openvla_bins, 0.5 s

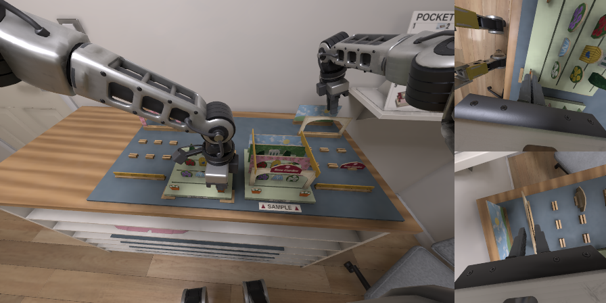R 391 -159 565, 42 66 63, -7 71 -70, 18. L -19 93 427, 0 70 71, 7 -71 70, 2. Base. Head -6 46. Camera 1300, 0 -70 -72

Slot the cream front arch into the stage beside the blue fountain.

129 133 134 128 128 128 42 128 128 128 128 128 128 0 128 128 128 128 128
